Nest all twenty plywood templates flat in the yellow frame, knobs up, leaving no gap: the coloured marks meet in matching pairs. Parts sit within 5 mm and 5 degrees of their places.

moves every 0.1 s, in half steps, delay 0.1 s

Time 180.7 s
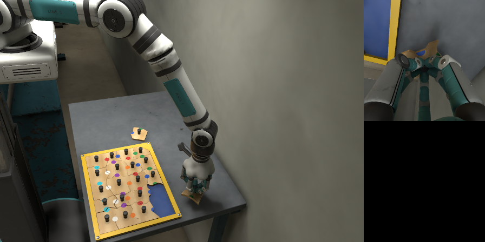C539 R529709424500600500598500478010t500487646i512496646m507511646r492510646l487496645e467567441

R383492514500430500500t500512493i483505489m491487490r511486489l515505490
R387502514500432502500t500513492i481506487m489485488r512484487l517506489
R411508510500446502500t500514491m489484487r513483486l518506487
R439508506500464500500l518506488
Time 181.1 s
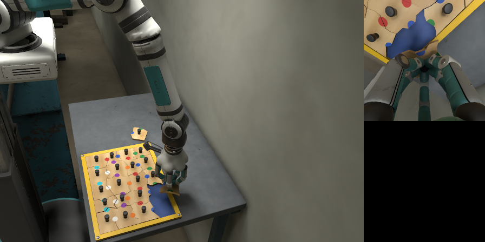C539 R505707427500600500596500527010t500487646i512496646m507510645r492510646l487496645e463553439

R470504504500482500500
Rt500511493i484505489m491487490r511486489l514505491
R498498500500500502500t500509495i487504492m493490493r509489492l511504494
R498498500
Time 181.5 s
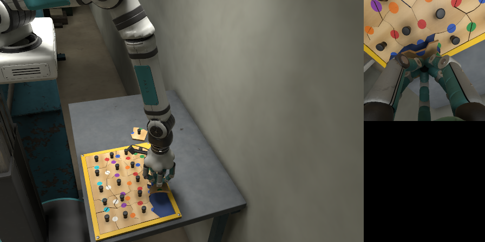C539 R497709428501600500590499543010t500487645i512496646m507510645r492510646l488496645e462551439

Rl511505493
R498502500m493489492
R498516500500494500500
R498532500500490500500
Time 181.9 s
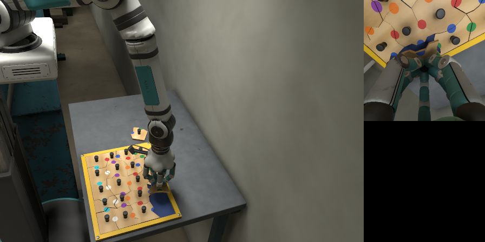C539 R497709428500600500590500543010t500487646i512496646m507511645r492511646l487496645e462551439

R498536502
R498530502
R496522502
R498516500
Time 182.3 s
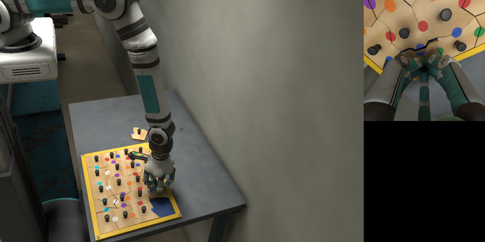C539 R497716428499600500588501547010t500487646i512496646m507511645r492511646l487496645e464558438

R498510500
R498506502
hold
hold
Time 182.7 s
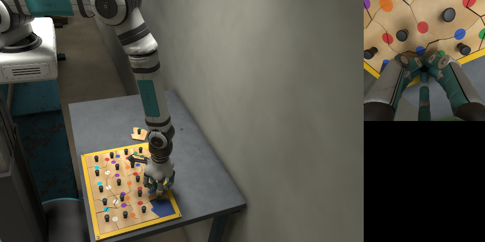C539 R497719428500600500589500547010t500487646i512496646m507511645r492511646l487496645e465561438

hold
R496500500t500505497i493502496m496495496r505494496l506502496
Rt500501500i499500500m500499500r500499500l501500500
R498500500t500499500i501500500m501500500r500501500l499500500
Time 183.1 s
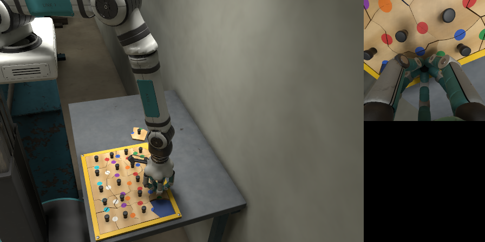C539 R497719428500600500589500547012t500486646i513496646m508512646r492511647l486496646e465561438

Rt500499500m501500500
Rt500499499i501500499m500501499r500501499l499500499
R498498500t500499500r499501500l499500500
R498478500t500495500i505498500m503504500r497504500l495498500
R496458504t500494501i506498501m504505501r496505500l494498501
R491456517500502498500i505498501m503504501
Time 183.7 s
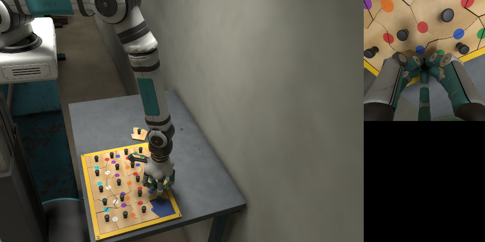C539 R497717428500600500589500547019t500482646i517495646m510514645r490514646l483495645e464559438

R485464539500508500500l498499501
R477476567500514500500
R469486590500518500500
R462492606500520500500
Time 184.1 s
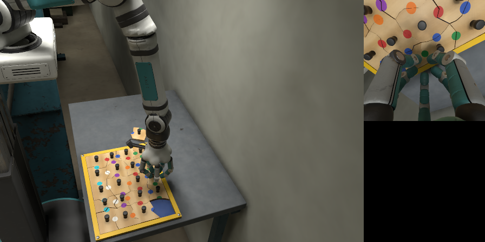C539 R493710439500600500592500540026t500479647i520494647m512517646r488518646l480493646e463551444

R460496611500522500500
R460498611502522500500
R460500609502522500500l499500500
R460500609500522500500
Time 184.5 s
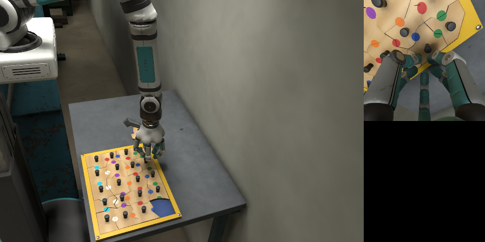C539 R485710463500600500597500524027t500479647i520493647m512517646r487518646l480493646e465547461

R460498609500522500500
R460498611502524500500
R460498609502524500500
R460500605500522500500
